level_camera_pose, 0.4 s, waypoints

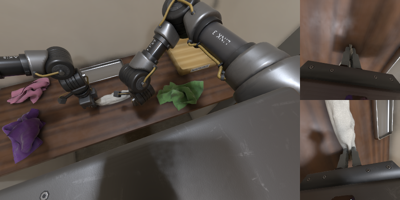R -96 590 347, -33 82 48, -27 -56 78, 12. L -285 604 288, -1 100 0, -33 0 94, 5. Base. Camera 620, 0 89 46, 100 0 0
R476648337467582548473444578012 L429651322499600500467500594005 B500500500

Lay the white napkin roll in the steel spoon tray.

R476648336467582547473444578012 L429651322499600500467500594004
